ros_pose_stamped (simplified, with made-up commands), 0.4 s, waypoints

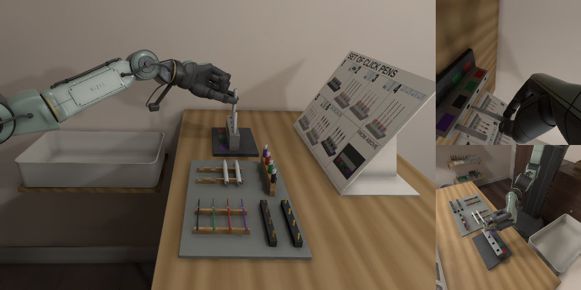R 768 234 969, 85 -37 -38, 42 91 5, 0, tips 20 44 149, 22 69 150, 8 53 81, -13 50 72. Camera 544 -578 1225, 20 88 -43, 98 -21 3
pose: {position: {x: 0.7680, y: 0.2343, z: 0.9687}, orientation: {x: 0.191, y: 0.807, z: -0.102, w: 0.549}}
gripper: {position: 0.0000}
thumb: {thumb_x: 0.0201, thumb_y: 0.0437, thumb_z: 0.1487}
index: {index_x: 0.0215, index_y: 0.0693, index_z: 0.1499}
middle: {middle_x: 0.0082, middle_y: 0.0531, middle_z: 0.0813}
ring: {ring_x: -0.0135, ring_y: 0.0496, ring_z: 0.0724}

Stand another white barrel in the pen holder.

pose: {position: {x: 0.7683, y: 0.2348, z: 0.9508}, orientation: {x: 0.183, y: 0.799, z: -0.113, w: 0.561}}
thumb: {thumb_x: 0.0205, thumb_y: 0.0476, thumb_z: 0.1477}
index: {index_x: 0.0219, index_y: 0.0657, index_z: 0.1488}
middle: {middle_x: 0.0082, middle_y: 0.0531, middle_z: 0.0814}
ring: {ring_x: -0.0135, ring_y: 0.0496, ring_z: 0.0725}
